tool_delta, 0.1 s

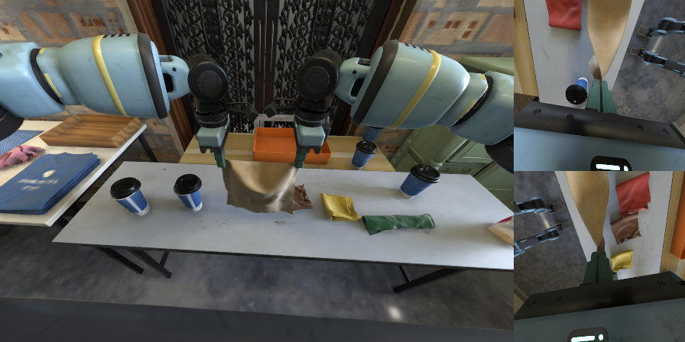R 111 303 336, -1 100 0, 6 0 100, 2. L -96 311 346, -1 100 0, -6 0 -100, 2. Base. Head 3 45. Camera 630, 0 71 71, 100 0 0

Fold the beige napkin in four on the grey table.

R500500500500500500503 L500500500500500500499 B500500500
